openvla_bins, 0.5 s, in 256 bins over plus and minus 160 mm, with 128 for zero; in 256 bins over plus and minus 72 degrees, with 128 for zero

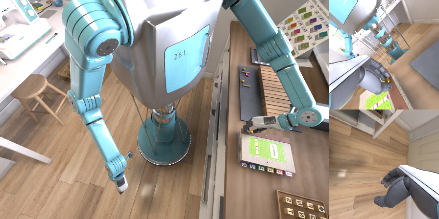R -239 361 774, -49 26 83, 40 92 -5, 40, tips 15 19 125, 21 74 125, 4 75 126. L 410 99 715, 1 55 84, 97 18 -13, 14, tips 16 -32 124, 24 -61 126, 6 -62 125. Base. Camera 1464, 0 -55 -84

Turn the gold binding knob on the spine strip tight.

128 128 128 128 128 128 108 128 128 128 128 128 128 128 128 128 128 128 129 128 72 43 45 128 128 128 128 127 128 128 127 128 128 128 128
